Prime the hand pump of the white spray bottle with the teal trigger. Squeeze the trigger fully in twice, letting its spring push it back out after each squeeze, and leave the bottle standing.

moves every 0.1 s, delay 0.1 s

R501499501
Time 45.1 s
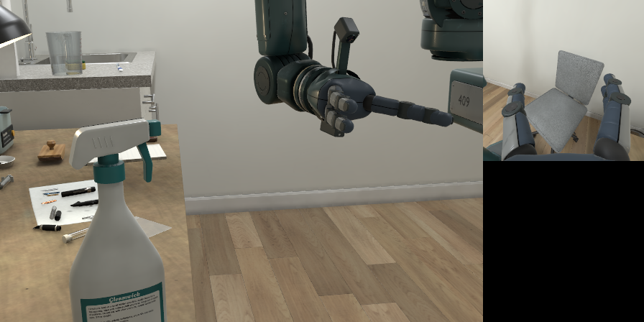C515 R537528397543507410411487456106t500437622i510562623m490562623e519467448

R495497504502501502500
R485494508505502505500
R474491513508503508500
R466489516511504510500
R459487518514505512500
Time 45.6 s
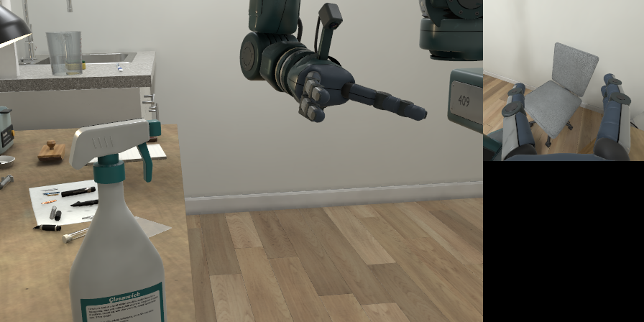C515 R527525402538522410411483458106t500437622i510562623m490562623e525459449

R455486519515506513500
R453487519515506514500
R452488519515506514500
R451489518516506514500
R451490517516507514500
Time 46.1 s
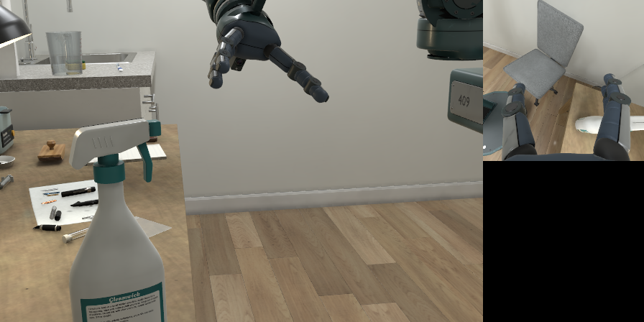C515 R501520411520554418412473460106t500437622i510562623m490562623e532451449

R450492516515507514500
R450494515515506514500
R453497512515506513500
R458501508513505512500
R466503505511504510500
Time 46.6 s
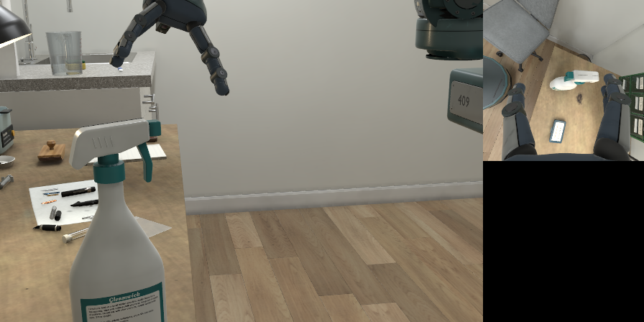C515 R475518418497576435416463461106t500437622i510562623m490562623e530453448

R474504503508503508500
R484503501505502505500
hold
R500500501501501501500
hold
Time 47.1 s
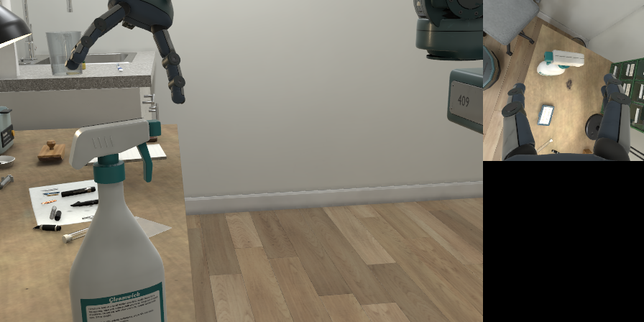C515 R467519418488581442418460460106t500437622i510562623m490562623e528454446

hold
hold
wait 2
R503500502
hold
R502499502
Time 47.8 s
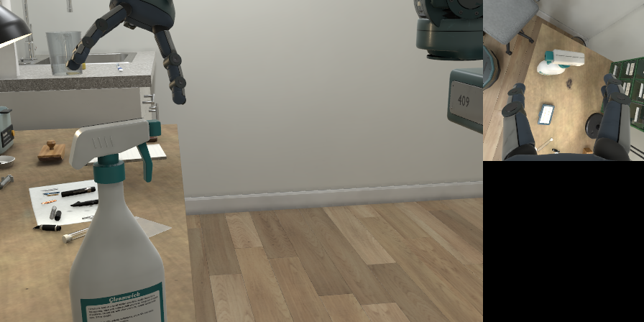C515 R467519419488581442418459460106t500437622i510562623m490562623e528454446

hold
hold
R499507491
R497516481
R496524476
R496528477
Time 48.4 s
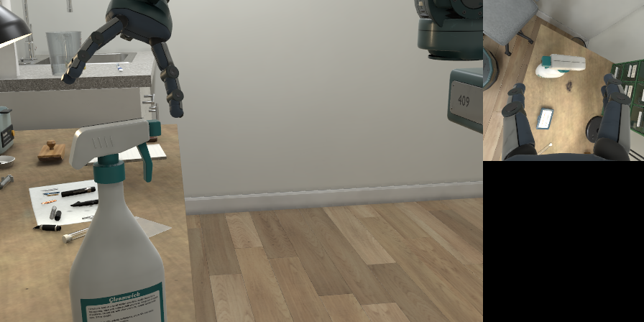C515 R466525412488581442418460460106t500437622i510562623m490562623e526457443

R497527480
R497523483
R498517488
R499512492499501500500
R501506496
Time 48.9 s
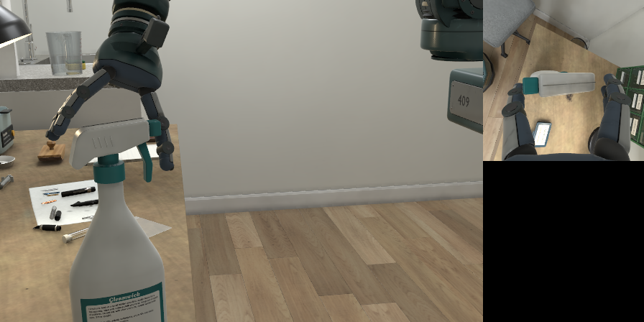C515 R464537403488581442417460461106t500437622i510562623m490562623e521462438

hold
R501499501
hold
Rt500504500i500496500m500496500
R500499501500500501500t500512500i500488500m500488500
hold
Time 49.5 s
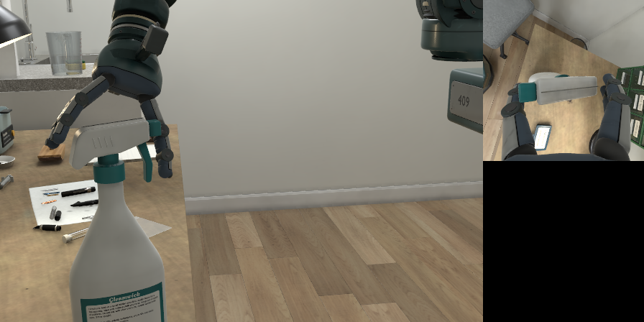C515 R464537403488580442418459461101t500442623i510557624m490557624e521463438

R500500501499500502500t500510499i500490499m500490499
Rt500506500i500490500m500490500
R499500501499500503500t500495500i500489500m500489500
R498500500498500504500t500496501i500499500m500500499
R498500500498500504500t500511503i500494501m500495501
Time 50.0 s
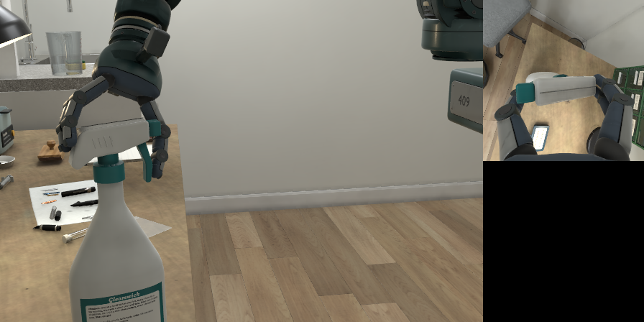C515 R463538403484579440419455462088t500443622i510546623m490544623e521462438

R498500500498500504500t500527502i500488501m500489501
R498500500t500535500i500480500m500478500
R499499500499500502500t500530499i500479500m500479499
Rt500528497i500475498m500475497
Rt500527495i500475497m500475496
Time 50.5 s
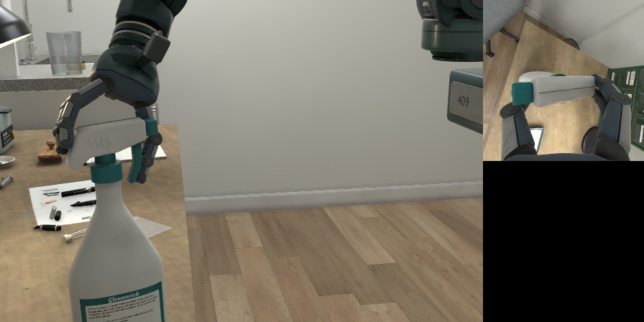C515 R462538402481577439422450463072t500455624i510543624m490540624e521463438

R502499501m500477496
Rt500529496m500478497
hold
Ri500479498m500480498
hold
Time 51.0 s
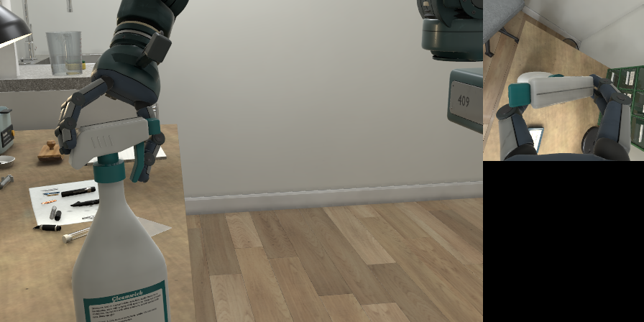C515 R462538402481577439422450463072t500453623i510541623m490538623e521463438

R501498501
hold
hold
R502498502t500515500i500489500m500489499
R502498502500500499500t500501500i500500501m500500501
R503498502501500498500t500499500i500502500m500502500
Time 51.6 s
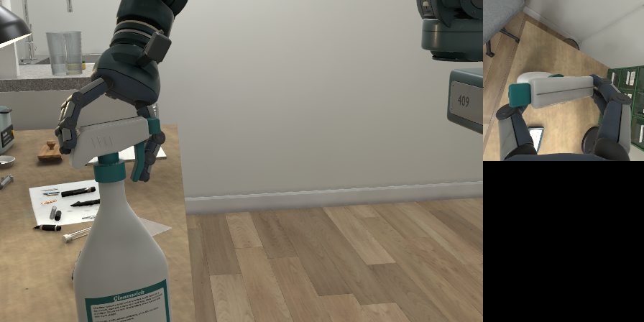C515 R462538402481577439421451463075t500451622i510542624m490539623e521462438

R504498503502500497500t500499500i500502500m500502500
R504498503502500496500t500501501i500502500m500502500
R503498503502500496500t500500501i500506500m500508500
R503498502501500497500t500494500i500515499m500515499
R503498502501500498500t500491500i500515499m500518499
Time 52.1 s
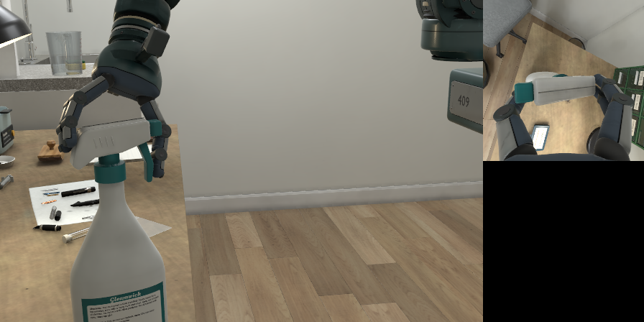C515 R463537403487580442418458461094t500443622i510552624m490550624e521462438

Rt500495500i500509499m500511499
R502499501500500499500i500502500m500503500
hold
Rt500501500
Rt500506500i500495500m500496500
R501500501500500501500t500514500i500488500m500488500
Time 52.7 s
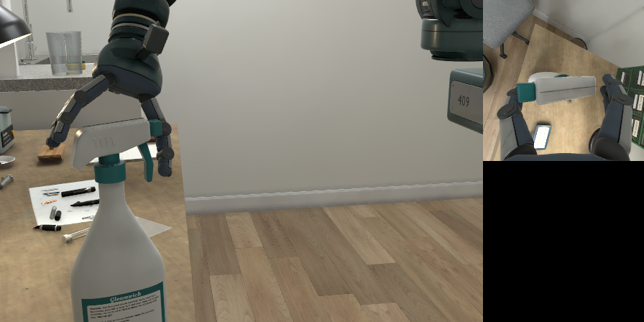C515 R464537403488581442417459461105t500440622i510559623m490559623e521462438

R500500501t500512500i500488500m500488500
R500499501499500501500t500509500i500489500m500489500
R500499501499500502500t500495501m500489500
R499500501499500503500t500494501i500501500m500489500
R498500500498500504500t500510503i500494501m500496501
